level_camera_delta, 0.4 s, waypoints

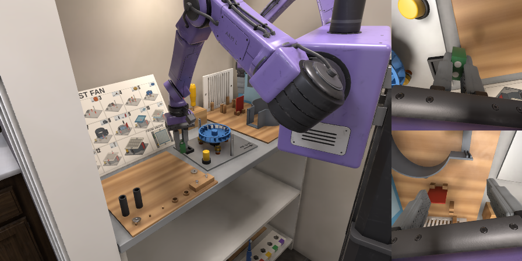R 207 350 1137, 0 100 0, -55 0 -84, 94. L -74 457 828, 0 100 -1, -95 -1 -32, 19. Base. Camera 522, -2 44 90, 100 5 0

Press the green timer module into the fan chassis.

R500500500 L515505551501468500481 B500500500
